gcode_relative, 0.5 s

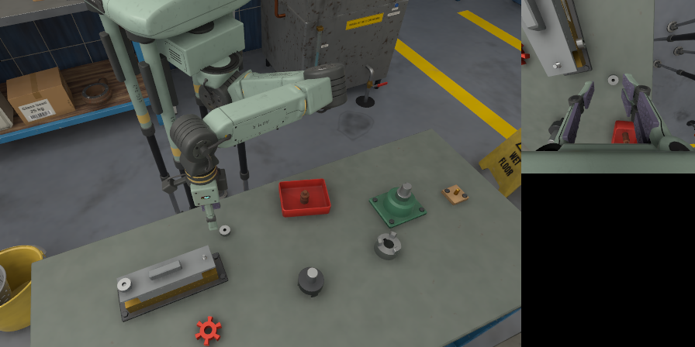R 531 -289 976, 1 0 -100, -84 54 -1, 46. Base. Camera 958 -509 1670, -48 43 -77, 68 73 -2

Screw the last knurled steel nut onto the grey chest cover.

G91 G1 X0.4 Y22.6 Z-54.7 A-0.1 B-0.1 C38.0 S46.3
